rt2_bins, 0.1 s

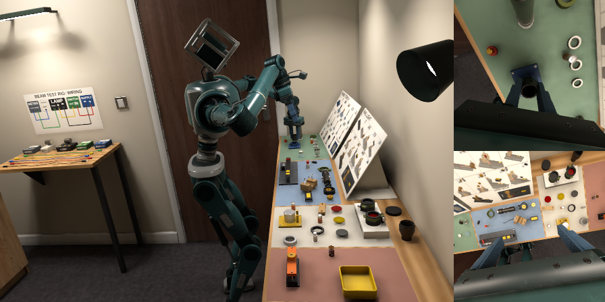R 355 -308 362, 28 -4 -96, -14 -99 0, 110. L 448 328 58, 0 1 -100, 77 -64 0, 29. Base. Camera 147 -1628 723, -5 94 -34, 99 1 -14

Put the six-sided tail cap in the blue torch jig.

0 128 128 128 128 128 128 0 127 126 127 128 128 128 200 128 128 128
